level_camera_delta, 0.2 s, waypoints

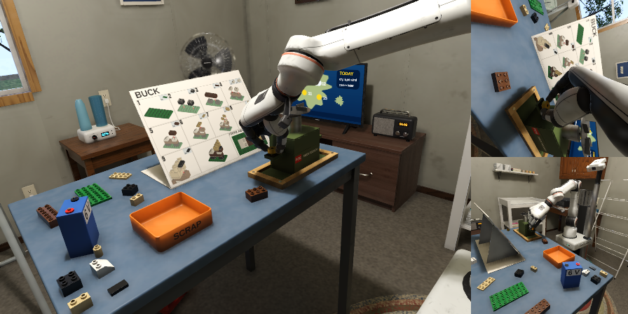R 72 300 795, 27 86 43, -86 1 51, 8, tips 23 46 176, 22 88 178, 9 62 93, -14 58 82, -30 58 74. Base. Camera 398, -3 37 93, 100 9 0

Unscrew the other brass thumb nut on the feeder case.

R501499500499479502492t500515496i502487496m500501496r499502498l500501499 B500500500
